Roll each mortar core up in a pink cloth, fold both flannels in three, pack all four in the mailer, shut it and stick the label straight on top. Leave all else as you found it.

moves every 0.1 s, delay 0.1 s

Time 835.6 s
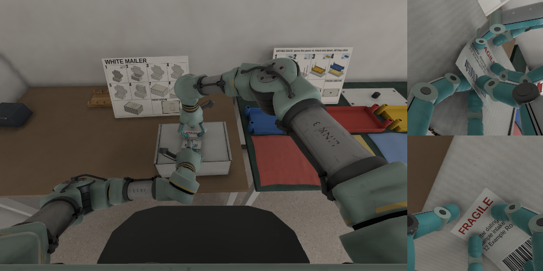C552 R488646369500600507505507400041t500471646i525515647m475514647e537557324 L487645346504550586503413550007t500511646i510494646m490494646e415618289 E500552

Lt500496498i496502498m504502498
hold
Rm498499501 Lm504503498
Li497502499m502502499
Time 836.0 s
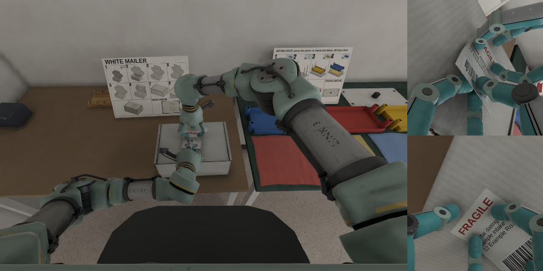C552 R488647369500600507505507400042t500471646i525515646m475515646e537557324 L487645346504550586503413550002t500509646i508495645m492495645e415619289 E500552

hold
hold
R501498499 Li498502499
R501497499
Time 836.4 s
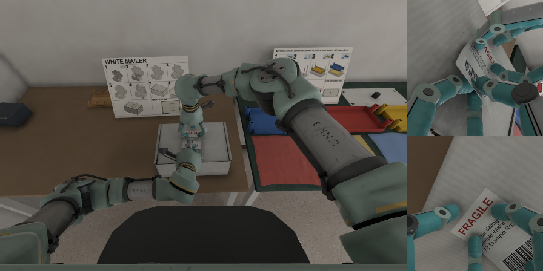C552 R488646369500600507505507400042t500471646i525515646m475514647e537557324 L487645346504550586503413550002t500509646i507495645m493495645e415618289 E500552

R501495499
R500494499
R500493498m501501500 L501498499500499500500
R501494498 L502498500500498500500
